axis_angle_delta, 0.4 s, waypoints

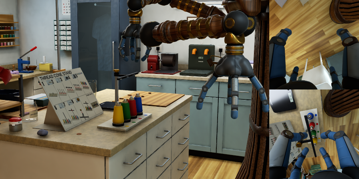R 607 109 1201, 1 0 -100, -39 92 0, 68, tips 0 -45 179, 44 0 179, 0 43 179, -43 0 179. L 150 747 1099, 0 0 -100, 0 -100 0, 195, tips 0 110 179, 110 0 179, 0 -110 179, -110 0 179. Base. Camera 248 2052 1376, 18 -97 -17, -98 -18 0

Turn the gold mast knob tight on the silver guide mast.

right position: -5.1 -0.8 0.3; rotation: -0.23 0.97 0.07 0.6; gripper: 7.0; thumb: 0.0 -0.1 0.0; index: 0.1 0.0 0.0; middle: 0.0 0.1 0.0; ring: -0.1 0.0 0.0
left position: 0.0 0.1 -0.1; rotation: 0.62 -0.74 -0.26 0.1
base: 0.0 0.0 0.0
